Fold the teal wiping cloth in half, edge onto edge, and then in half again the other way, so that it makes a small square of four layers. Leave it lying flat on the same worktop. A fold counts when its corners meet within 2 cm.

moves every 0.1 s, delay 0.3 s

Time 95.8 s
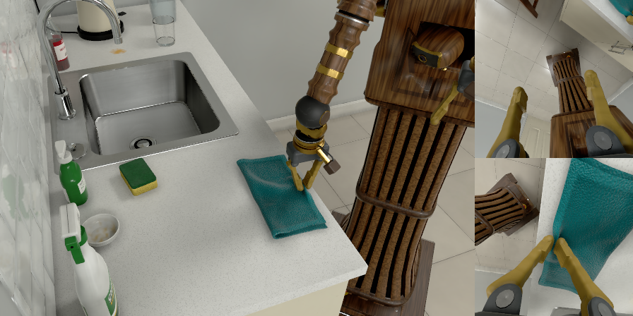C541 R542686440500600500404500471003e571566475 L615630423500600500409500542100e691566423

hold
hold
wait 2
R500491498499502500500
R498481492499505500500
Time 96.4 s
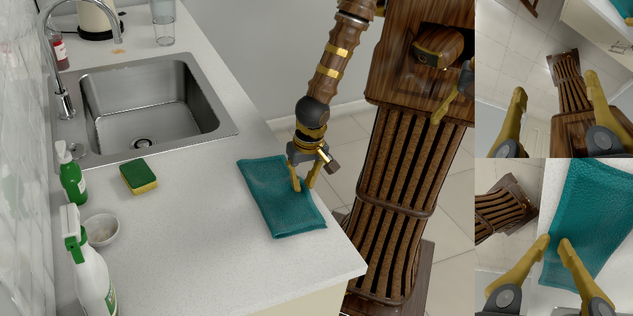C541 R542686440500600500404500471016e571566475 L615630423500600500409500542100e691566423

R496476486500516500500e505509494
R495479482500528500500e501513493
R494485480500538500500e497518491
R493490480500542500500e494523489
R494493482500544500500e492524489
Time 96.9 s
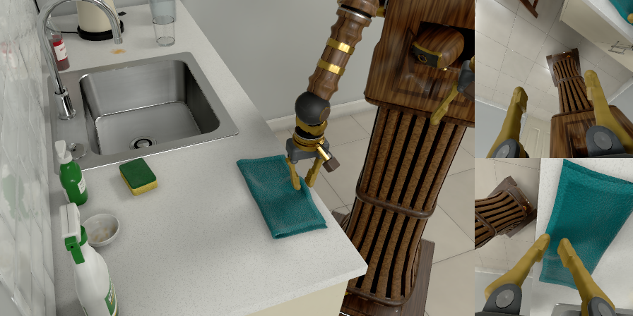C541 R541682437500600500403500477016e573565475 L615630423500600500409500542100e691566423

R495495483500544500500e491526489
R495496484499544500500e491527488
R494497483499544500500e492529488
R495498482499544500500e491531487
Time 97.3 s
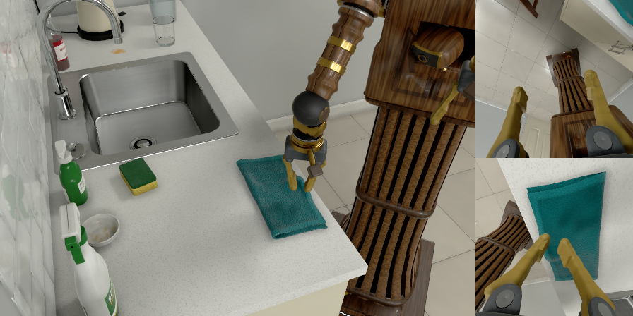C541 R539678430500600500402500522016e573566474 L615630423500600500409500542100e691566423

R495500482500544500500
R494502481500544500500
R494505480499543500500
R495508481499533500500
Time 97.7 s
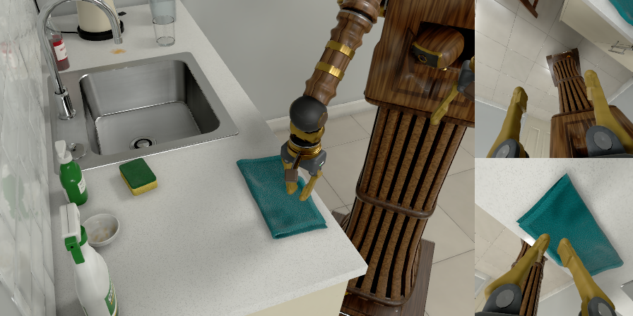C541 R537677424500600500426500567016e572570473 L615630423500600500409500542100e691566423

R496510485499521500500
R498509492
hold
hold
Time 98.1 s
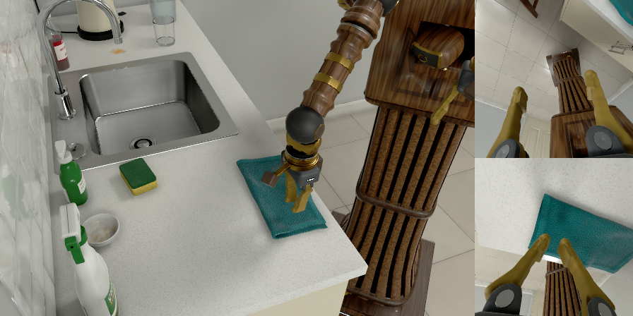C541 R534679415500600500469500595016e572579469 L615630423500600500409500542100e691566423

hold
hold
R504504503500499499516
R506510503500497499500
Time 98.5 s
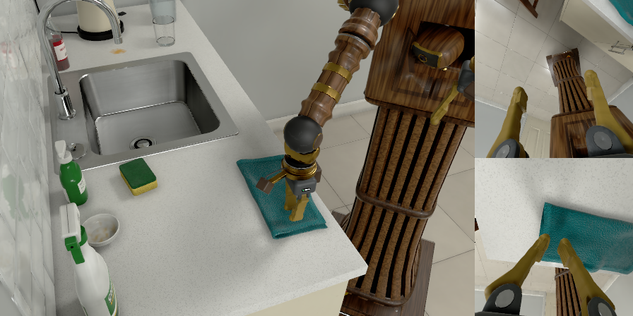C541 R533681414500600500474500596016e572581468 L615630423500600500409500542100e691566423

R507513503500496500500
R506514503499496500500
R504512503499497500500
R503510503
R502508503
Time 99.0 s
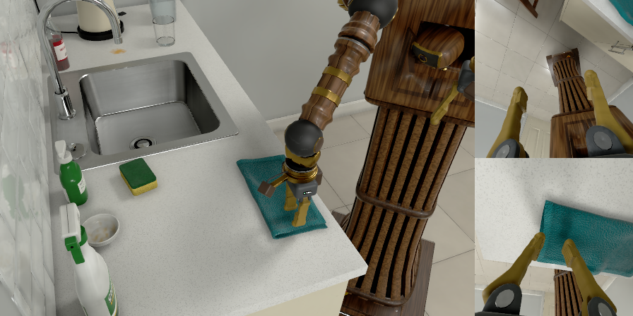C541 R535685414500600501471500596032e572584467 L615630423500600500409500542100e691566423

R502506502
hold
hold
hold
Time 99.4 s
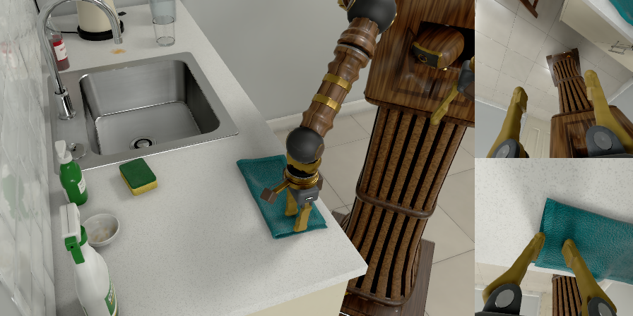C541 R535688414500600500469500595032e571586467 L615630423500600500409500542100e691566423

R501501503500500500490
R501501503500500500490
R501501503500500500490
R502501502499500499490
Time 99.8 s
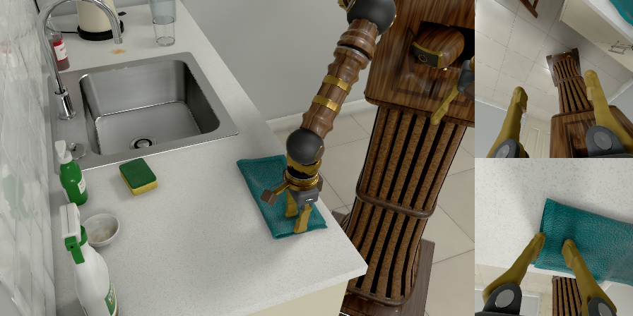C541 R535689414500600500469500595032e571586467 L615630423500600500409500542100e691566423

R502501502499500499490
R502500502499500500494
R501500503500500500494
hold
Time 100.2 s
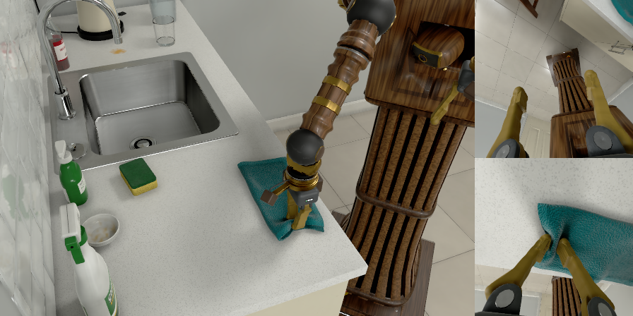C541 R535689414500600500469500595011e571586467 L615630423500600500409500542100e691566423

hold
hold
hold
hold
hold
